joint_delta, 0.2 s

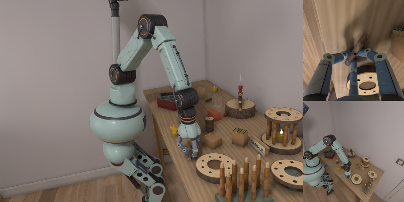R joints 57 40 104 14 32 -49, 245 -425 18, 1 -1 -100, 94 -34 1, 23, tips 0 -15 147, 18 11 146, -18 11 147. Torso joints 261. Base. Camera 93 -1233 584, 1 94 -35, 99 -6 -12

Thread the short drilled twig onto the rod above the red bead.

R502483502495514504485t500515492i496490496m505489496 B500500500
